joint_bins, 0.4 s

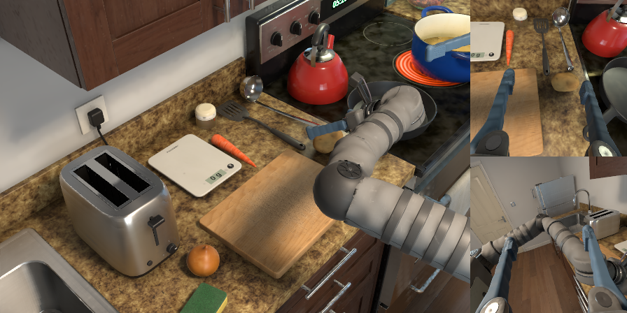R joints 61 39 -8 144 -110 77 9, 341 -52 437, 32 94 -7, 94 -33 -10, 124. L joints 99 12 -98 103 -160 86 56, 617 -102 149, 75 -23 -62, -34 -94 -6, 124. Camera 138 899 981, 47 -59 -65, -80 -59 -4

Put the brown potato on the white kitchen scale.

128 128 128 128 128 128 128 255 140 92 97 92 148 103 171 255
